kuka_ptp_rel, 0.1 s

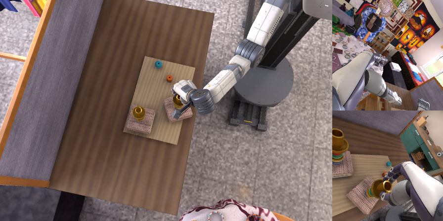R joints 54 12 27 57 -55 -114 89, 549 -543 196, 0 0 -100, -71 -71 0, 25, tips 15 26 124, 24 67 126, 6 65 126, -10 43 56, -22 42 51. L joints 52 13 -18 117 38 -74 92, 585 18 552, 25 -95 -20, -97 -26 -2, 96, tips 15 12 123, 21 -106 124, 4 -106 125, -13 -107 122, -28 -104 102. Torso joints 844. Camera 947 -542 1409, -26 -4 -96, -20 98 2

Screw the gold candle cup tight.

R: PTP_REL {A1 -2.34, A2 -0.22, A3 -0.88, A4 4.13, A5 1.55, A6 1.80, A7 -5.62}
R: GRIP(35.0)
R: SET_index({index_x 0.1, index_y 1.4, index_z 0.1})
R: SET_middle({middle_x 0.0, middle_y 2.4, middle_z 0.0})
R: SET_ring({ring_x 0.0, ring_y -0.1, ring_z 2.1})
R: SET_little({little_x -0.7, little_y -0.2, little_z 1.6})
L: PTP_REL {A1 0.02, A2 -0.01, A3 -0.02, A4 0.10, A5 -0.04, A6 -0.07, A7 0.06}
